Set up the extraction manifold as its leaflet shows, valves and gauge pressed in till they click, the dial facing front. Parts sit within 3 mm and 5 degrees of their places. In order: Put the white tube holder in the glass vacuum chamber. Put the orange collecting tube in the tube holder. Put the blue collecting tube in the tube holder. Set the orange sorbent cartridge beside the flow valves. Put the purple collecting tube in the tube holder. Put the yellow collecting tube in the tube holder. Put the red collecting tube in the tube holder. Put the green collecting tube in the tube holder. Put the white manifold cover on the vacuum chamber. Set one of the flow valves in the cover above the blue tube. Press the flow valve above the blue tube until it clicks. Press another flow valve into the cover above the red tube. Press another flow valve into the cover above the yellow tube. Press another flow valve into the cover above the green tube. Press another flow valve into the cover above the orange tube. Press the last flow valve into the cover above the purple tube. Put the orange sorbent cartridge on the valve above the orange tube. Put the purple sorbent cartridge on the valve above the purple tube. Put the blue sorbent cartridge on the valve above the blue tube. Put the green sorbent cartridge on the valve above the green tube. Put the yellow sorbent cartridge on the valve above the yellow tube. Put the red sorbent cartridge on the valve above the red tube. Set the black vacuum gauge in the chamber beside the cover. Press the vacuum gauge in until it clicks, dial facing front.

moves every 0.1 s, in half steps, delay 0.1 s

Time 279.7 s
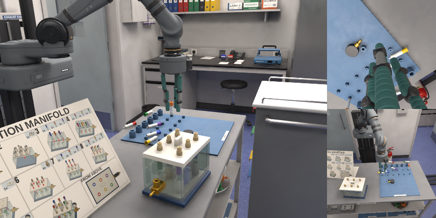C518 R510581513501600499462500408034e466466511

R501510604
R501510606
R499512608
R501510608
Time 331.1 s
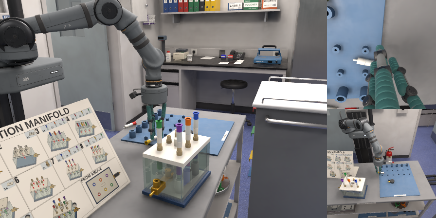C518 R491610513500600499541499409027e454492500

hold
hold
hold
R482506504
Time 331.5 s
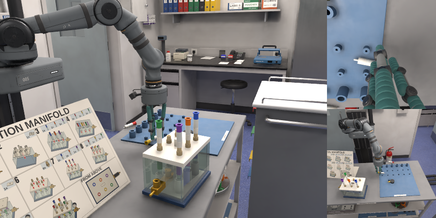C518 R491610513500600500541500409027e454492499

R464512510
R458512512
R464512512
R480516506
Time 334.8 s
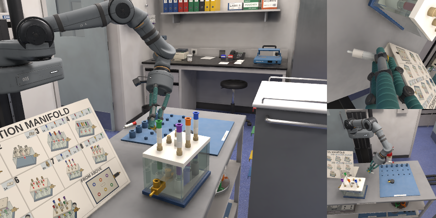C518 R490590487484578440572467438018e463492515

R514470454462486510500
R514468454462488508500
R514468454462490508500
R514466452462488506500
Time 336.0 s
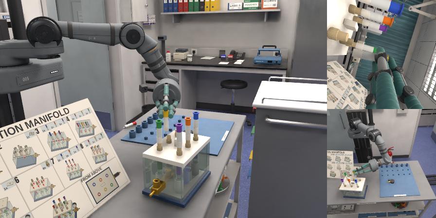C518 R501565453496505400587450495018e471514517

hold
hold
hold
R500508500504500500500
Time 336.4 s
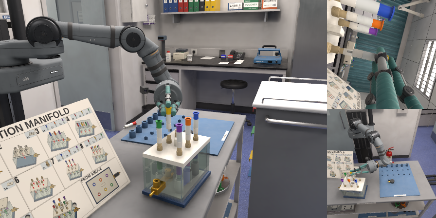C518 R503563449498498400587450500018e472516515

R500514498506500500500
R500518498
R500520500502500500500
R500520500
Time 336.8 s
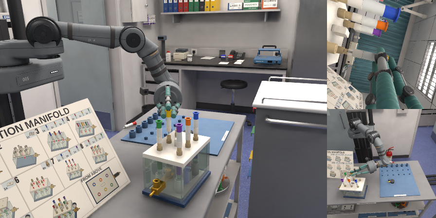C518 R503565449498500400587450498018e472516515

R500518500
R500512498
hold
hold
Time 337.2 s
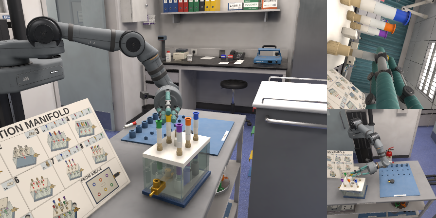C518 R503568449498500400587450498018e471520515

R500502500502500500510
hold
hold
hold
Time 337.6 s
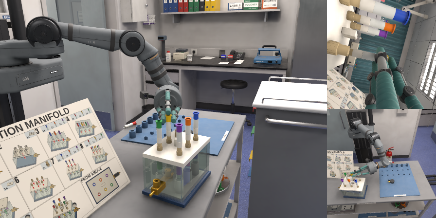C518 R503568449498501400586449498022e471519515

hold
R500500500
hold
hold
R502492522
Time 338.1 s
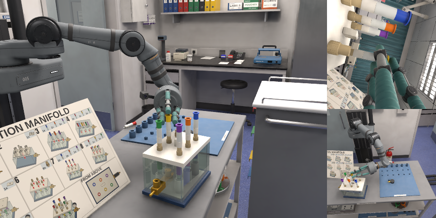C518 R503569449498501400586450498028e471519515

R500486546500500502497
R493492564506496512500
R483504570512494522500
R477516568516494530500
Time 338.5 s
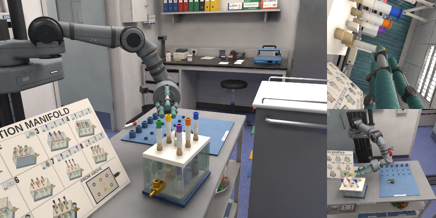C518 R502567460500504400589455499025e471516521

R473524564516496532500
R476526562518496532500e482478538
R478524560518494532500e480478532
R476522554518494532500e486476530
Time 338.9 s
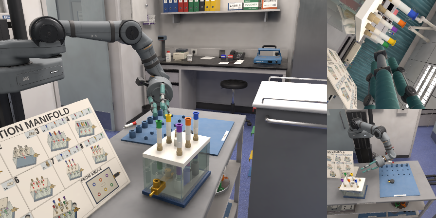C518 R497572474503517401598478499025e467511531

R476522554518494532500
R480520554520492532500
R480520552520490532500
R480520548520488530500
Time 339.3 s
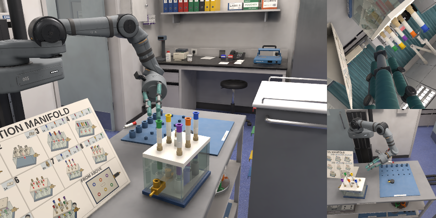C518 R492577486503531405600503504025e463505539

R480520548520486528500
R482520548520486528500
R482520548518486530500
R482518548518486530500
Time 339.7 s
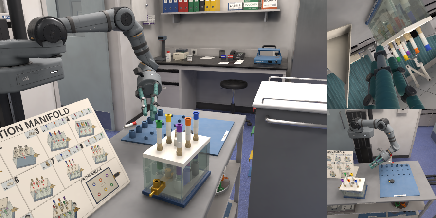C518 R487581496505545411596523517025e460499543

R482518548520486528500
R482518546520486528500
R482518546520482526500
R482520546522480524500
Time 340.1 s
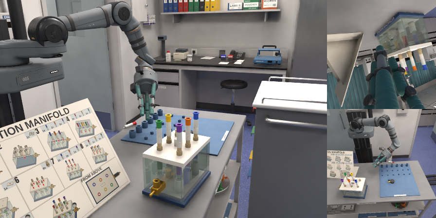C518 R484585505504556417587538530025e457494547

R482518546522480524500
R482518546520480524500
R482518548520478524500
R482518550522478524500
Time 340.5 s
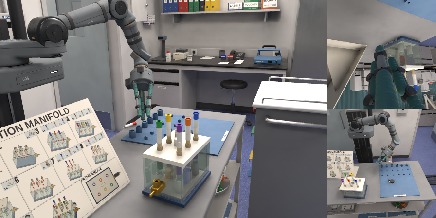C518 R479590517505570429571548552025e453488549

R480518548522480522500
R480518548522478520500
R482518548522476518500
R482518550522474518500
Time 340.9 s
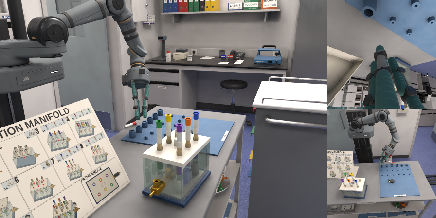C518 R475594528504581442552548571025e450484549

R480520550522474516500
R480520552522474516500
R480520552522474516500
R480520554522474516500e490496494
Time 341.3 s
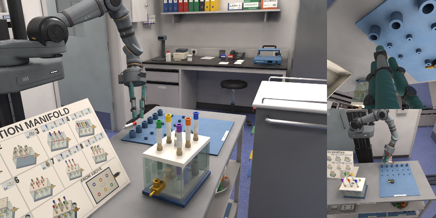C518 R470598539504590456530541586025e448481550

R478520556524474516500e492498492
R478520558524474512500e492494502
R476520562524472508500e488494508
R473522566524472508500
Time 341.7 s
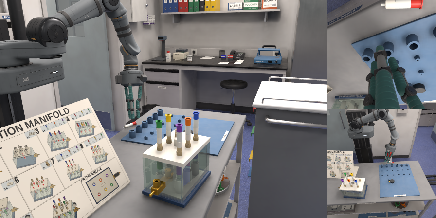C518 R465603552503596472508527596025e445480550

R473524568524472506500
R471526572524470506500
R469526576524472506500
R471526572522476506500
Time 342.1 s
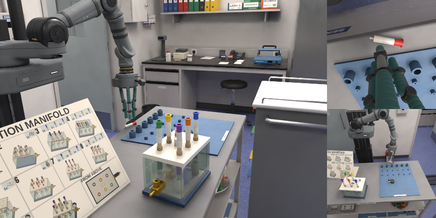C518 R459608567502599490485510598025e442481554

R476522560516480506500
R486512534510488504500
hold
R500500500
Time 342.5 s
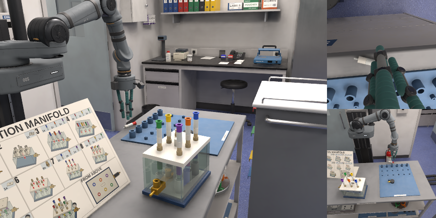C518 R455612578500600500473500596025e441484558

hold
R504502498
R518508492500502500500
R532514486
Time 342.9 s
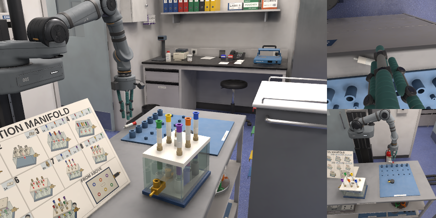C518 R456612577500600500473500596025e441484557

R536516484
R534514486
R518516492
R506518500
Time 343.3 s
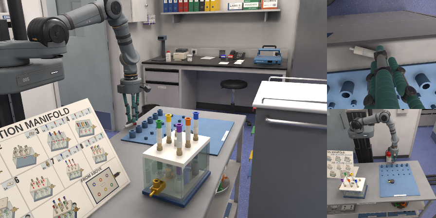C518 R463615574499600500474500596025e446488555

R500520502
R500520502
hold
R500504498
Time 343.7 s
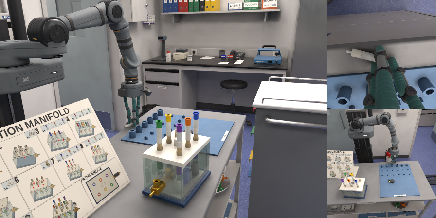C518 R463620574500600500474500596025e447492556

hold
R500500500500500500475
hold
hold
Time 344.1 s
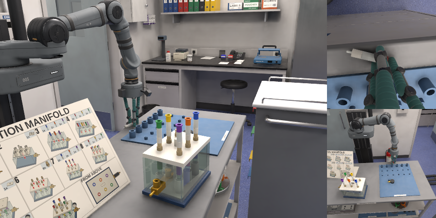C518 R463620574500600500474500596021e447492556

hold
hold
hold
hold
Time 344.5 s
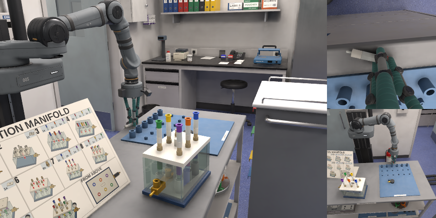C518 R463620574500600500474500596017e447492556

hold
R502468496500502498500
R506438486500504494500
R516434456502510486500
R529446428502516476500
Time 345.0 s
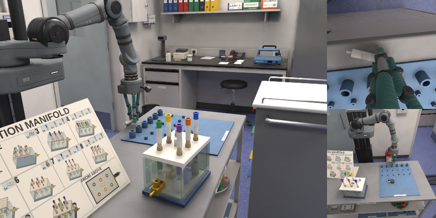C518 R464613573502600500475500597017e446486553

R535458416502518472500
R535466416502520472500
R533468420504520470500
R531468426504520468500e437504415
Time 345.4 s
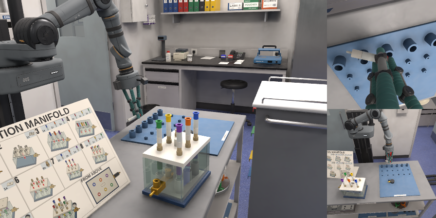C518 R471603556522598501488502599017e438478535

R529470428504520468500
R531472430504520468500
R529472430504520468500
R529470432504520468500e446514458
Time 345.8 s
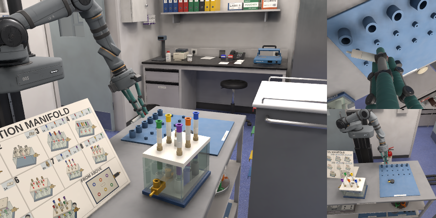C518 R477597542541591500501500600017e424480517

R529472434504520468500e458512470
R531472434502520468500e466510478
R529472434502520468500e478510486
R527474434504520468500e490512490
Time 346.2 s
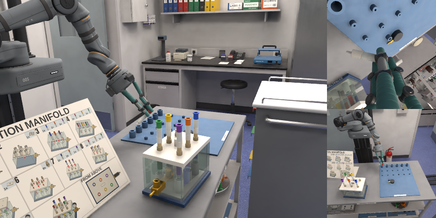C518 R483591527561579495516495599017e414483509

R527472434504520468500e500514494
R527472436504520468500e506514496
R527472434504520468500e512520496
R527472432502522468500e516522498
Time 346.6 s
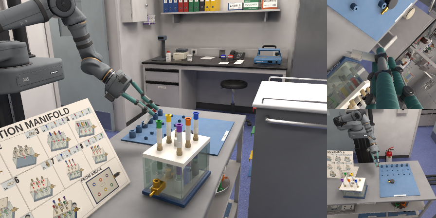C518 R489584511578560485530485594017e413485507

R527472430502522468500e526526500
R529470430502520468500e534524498
R529470428502520468500e534528494
R527468424504522468500e538528492
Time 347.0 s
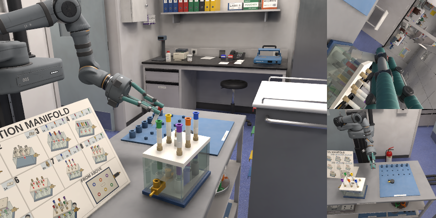C518 R495577496587541474539474588017e419490506

R527468420504522468500
R531466418502520468500
R531464412502520468500
R531462408504520470500
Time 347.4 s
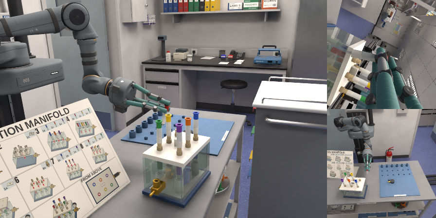C518 R502570479590521461544461581017e426496502

R529466416502518474500
R523472432502512480500
R512484462500506488500
R504494488
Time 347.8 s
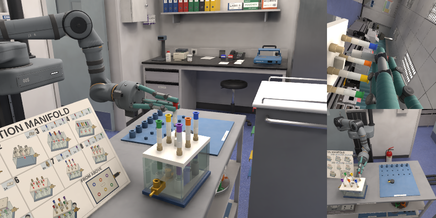C518 R508563461586505450546451574017e430502493

hold
hold
hold
hold
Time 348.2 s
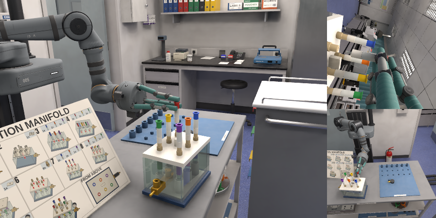C518 R508562460586503449545450574017e430503492

R500508500502500500500
R500518498504500498500
R500520498
R500520500
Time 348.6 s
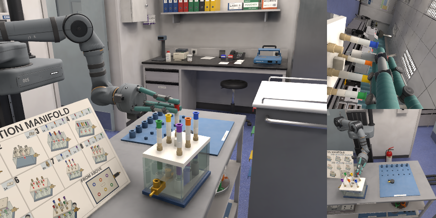C518 R508565460586503449545449573017e431504492

R500520500
R500518500
hold
hold
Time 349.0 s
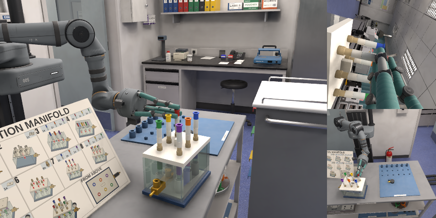C518 R509568460586503449545448573017e432508492

R500504500500500500510
hold
hold
hold
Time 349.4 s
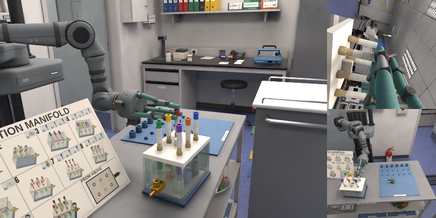C518 R508569460586503449545448573024e432509492

hold
hold
R482492512
R466482520
